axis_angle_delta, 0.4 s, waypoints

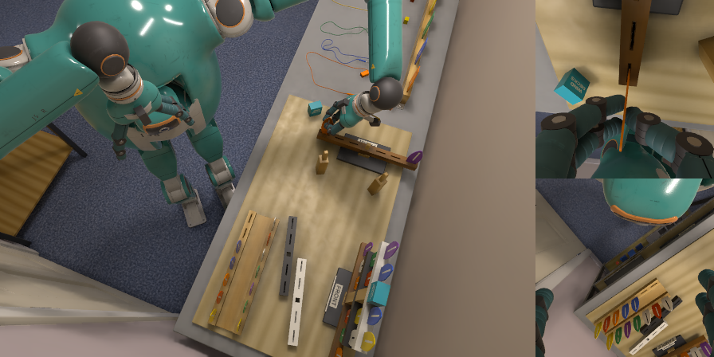R 263 -16 380, 0 0 -100, -19 98 0, 126, tips 0 -75 146, 12 74 147, -12 74 147. L 261 421 123, -36 -27 -89, 71 -70 -7, 0, tips 0 7 145, 12 -6 147, -12 -8 146. Base. Camera 664 57 985, -34 15 -93, 41 91 -1

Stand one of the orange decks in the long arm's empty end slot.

right position: 0.1 0.0 0.0; rotation: 0.60 -0.62 -0.51 0.8
left position: 0.0 0.0 -1.1; rotation: 0.16 -0.17 0.97 0.1; thumb: 0.0 -1.3 -0.7; index: 0.0 1.1 -0.5; middle: 0.0 0.9 -0.4
base: 0.0 0.0 0.0
